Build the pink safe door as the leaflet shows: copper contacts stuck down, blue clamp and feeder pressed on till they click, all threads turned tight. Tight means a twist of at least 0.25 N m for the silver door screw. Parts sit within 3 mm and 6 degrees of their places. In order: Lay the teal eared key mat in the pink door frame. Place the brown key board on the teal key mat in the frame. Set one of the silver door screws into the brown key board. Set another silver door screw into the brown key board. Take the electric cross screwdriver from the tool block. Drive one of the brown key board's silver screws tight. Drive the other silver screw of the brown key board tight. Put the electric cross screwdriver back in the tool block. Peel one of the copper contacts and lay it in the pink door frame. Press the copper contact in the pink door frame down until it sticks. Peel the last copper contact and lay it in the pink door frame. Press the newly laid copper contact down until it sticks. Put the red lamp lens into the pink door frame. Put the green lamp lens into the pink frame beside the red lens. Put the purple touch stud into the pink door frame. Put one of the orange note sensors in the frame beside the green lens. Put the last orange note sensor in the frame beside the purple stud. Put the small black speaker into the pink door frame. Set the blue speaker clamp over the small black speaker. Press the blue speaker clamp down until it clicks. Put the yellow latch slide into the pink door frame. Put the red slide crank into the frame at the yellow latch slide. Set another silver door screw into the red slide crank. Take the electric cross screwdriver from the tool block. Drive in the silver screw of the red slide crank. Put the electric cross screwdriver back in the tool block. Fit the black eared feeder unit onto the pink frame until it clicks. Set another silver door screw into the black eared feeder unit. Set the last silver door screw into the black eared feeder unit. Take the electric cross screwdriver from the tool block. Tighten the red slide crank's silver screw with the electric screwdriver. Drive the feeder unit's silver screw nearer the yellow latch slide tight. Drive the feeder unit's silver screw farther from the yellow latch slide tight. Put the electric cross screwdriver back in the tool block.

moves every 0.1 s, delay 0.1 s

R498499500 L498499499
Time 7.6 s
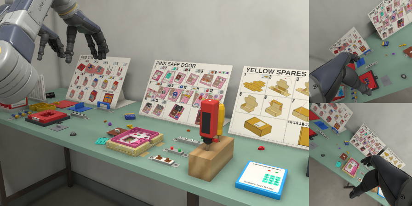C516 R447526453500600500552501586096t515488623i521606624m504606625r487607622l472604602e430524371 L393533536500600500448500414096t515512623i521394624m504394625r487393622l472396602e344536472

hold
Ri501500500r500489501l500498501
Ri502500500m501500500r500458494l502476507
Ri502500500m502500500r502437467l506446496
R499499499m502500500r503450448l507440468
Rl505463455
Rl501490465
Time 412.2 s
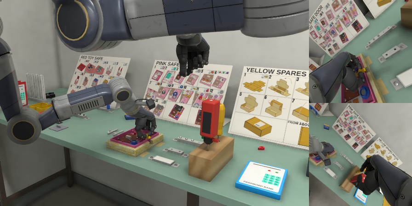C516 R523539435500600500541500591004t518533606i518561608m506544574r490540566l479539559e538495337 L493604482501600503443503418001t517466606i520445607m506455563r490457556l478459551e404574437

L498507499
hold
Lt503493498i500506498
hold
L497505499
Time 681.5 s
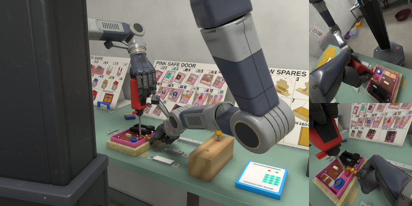C516 R498605478438574526539500592000t521544581i518546624m506544575r490540566l478539560e552550370 L487561479499600499468500595032t530475623i518425626m505432625r488437621l472415610e418504467

Lr500498500
R499499499
hold
Lr500503499
Ri499502501 Lr500505499
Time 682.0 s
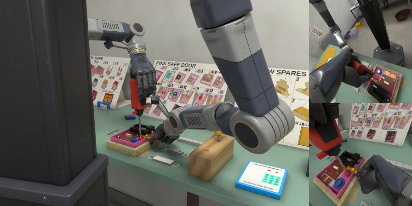C516 R498605478438574526539500592000t521544581i518547624m506544575r490540566l478539560e552550370 L487561479499600499468500595032t530475623i517425626m505432625r488437621l472415610e418504467

R500499498
Lr500498501
R501499498 L498499498501501501500r500495501e503495502
R501500497i500501500 L498499498501499501500
L498500498501497501500r500499500
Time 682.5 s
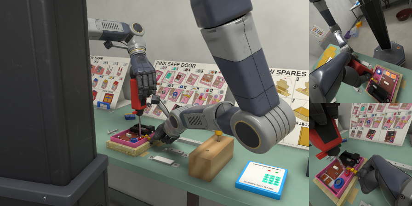C516 R499605477438574526539500592000t521544581i517547624m506544575r490540566l478539560e552550370 L487561479498600500465500594032t530475623i517425626m505431625r488435621l472415610e417504467

L498501498500495501500r500505499
Ri500502501 L499501499500494500500t488460482i502530490m501512496r500506498
R500499499i500502501 L499501499500493500500
L499500498500493501500
L500500498500493500500t492458482i498525492
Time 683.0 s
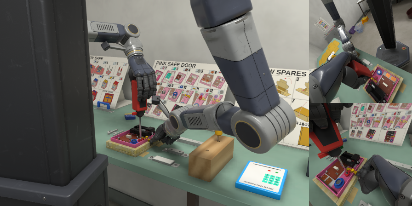C516 R499605477438574526539500592000t521544581i518547624m506544575r490540566l478539560e552550370 L486563479498600499450500587035t511479624i524429625m507428625r487430622l472415610e413506466

L500500498500493500500t495458482i497522493m499512496
L500500498500492500500
L500501499500491500500e493501499
Ri499500500 L500500499501491500500t502459484r502511497
L500500499501491500500t505459484
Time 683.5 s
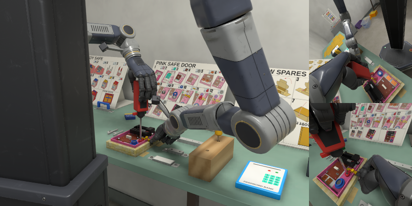C516 R499605477438574526539500592000t521544581i517548624m506544575r490540566l478539560e553550370 L487563479498600499436499577034t504479623i523431625m507428626r486427623l472415610e408508464

L500500499500490500500
L499500499500490500500t509458484i498519494r501512496
L499500499500490500500
L500501499500493500500t511458484m498513496r501511497
L500501499501496500500
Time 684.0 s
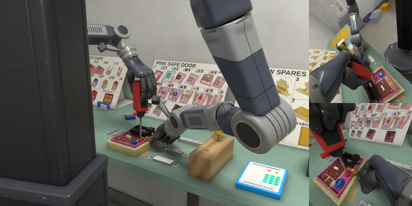C516 R499605477438574526539500592000t521544581i517548624m506544575r490540566l478539560e553550370 L487563479498600498425500566035t506479623i522431625m506428625r487427622l472415610e404510462

Lt511457484i499520494r501510497
Lt511457483
L500501499500500500500
Li498524492r501507499
hold
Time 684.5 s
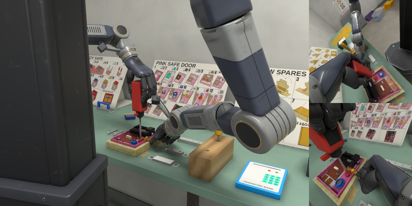C516 R499605477438574526539500592000t521544581i517548624m506544575r490540566l478539560e553550370 L487563479498600499423499564035t516479624i522428626m505429625r487431621l472415610e403510462

hold
hold
Li500526492r501506498
hold
hold
L499501499500497500500
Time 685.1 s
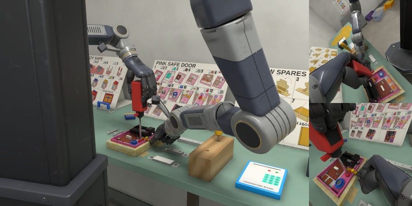C516 R499605477438574526539500592000t521544581i517548624m506544575r490540566l478539560e553550370 L487563479498600499423499564035t518479624i522427626m505429625r487432621l472415610e403510462

L500501499500493500500e494500498
L500501498500490500500t497458482
L500501498500488500500
L499501498500488500500t492458483i500528491r501503500
L499501497500488500500
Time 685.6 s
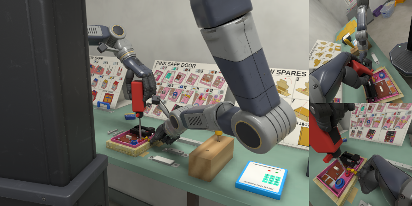C516 R499605477438574526539500592000t521544581i517548624m506544575r490540566l478539560e553550370 L487563479499600498412500548034t525478624i520426626m504431625r487436620l472415610e398511460

R500499499 L499501497500488501500t488459483r501502500e491500496
L500501497500488501500
L500501498500488500500
L500501498500487500500t492458482i499527491r501506498
R500500499 L500501498500487501500
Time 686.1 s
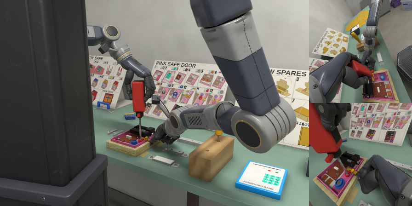C516 R499605477438574526539500592000t521544581i517548624m506544575r490540566l478539560e553550370 L487563479499600498403500524035t517479624i523427626m505429625r488432621l472415610e392512457

L501501498500487501500i498525492r501507498e493499497
L501501499500486500500
L500501499500486500500
L500501498500486500500t503458483i498522493r501509498e494499498
L500501499500486500500
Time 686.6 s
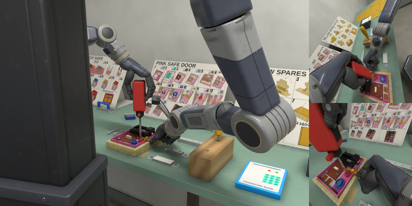C516 R499605477438574526539500592000t521544581i517548624m506544575r490540566l478539560e553550370 L488563478500600498400500494035t508479623i523430625m505428625r488427622l472415610e388512455

L500501499500486500500t508458484r501510497
L500501499500486500500
L500501499500485501500t509458484
L500501499500485501500
L500501499500485500500t511457483r500509498e502502499
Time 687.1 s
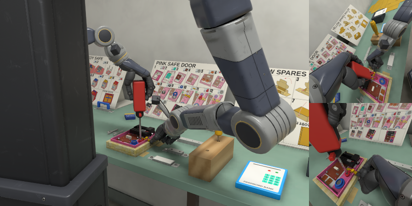C516 R499605477438574526539500592000t521544581i517548624m506544575r490540566l478539560e553550370 L488563478500600498404500471035t506479623i522431625m505428625r488426621l472415610e387513454

L500501500500485500500t514457484
L500501500500485500500t517457484i498519494
L499501500500485501500t520457483
L499501501500487501500t522456483m498514496
L499501501500491501500t525456483
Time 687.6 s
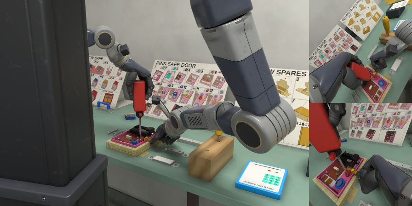C516 R499605477438574526539500592000t521544581i517548624m506544575r490540566l478539560e553550370 L488563478501600498414500449033t500479622i523434625m507427625r488424622l472415610e388516453

Lt528456482i498516494
Lt529455481m498515495
hold
hold
L498500500500494501500
L498500500500491501500
